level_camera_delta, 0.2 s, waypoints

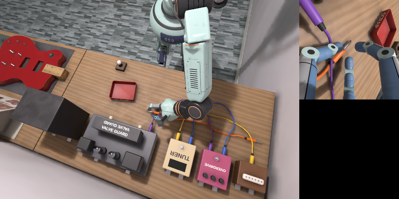R -71 774 245, -72 67 18, -10 -36 93, 26, tips 0 -21 147, 18 10 147, -18 11 146. Base. Camera 811, -11 93 36, 99 12 0

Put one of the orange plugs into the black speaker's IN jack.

R503516499500500500500t500500500i500500500m500500500 B500500500
